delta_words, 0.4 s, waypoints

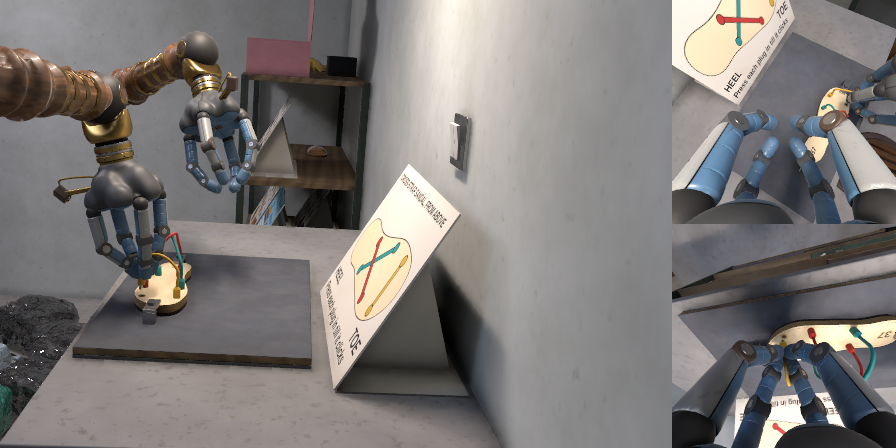R -296 378 1187, 26 96 -4, 77 -19 61, 3, tips 0 -13 178, 13 0 178, 1 9 180, -8 -3 182. L -185 256 1372, 31 81 -50, -29 -42 -86, 29, tips 0 24 179, 25 0 179, 0 -24 179, -24 0 179. Camera 468, 2 23 97, 100 -7 0

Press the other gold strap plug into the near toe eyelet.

R left 1 down 7 tipaway 3 tipright 4 close 3t500503498i493500496m499489494r511503494 L right 0 open 1t500500500i500500500m500500500r500500500
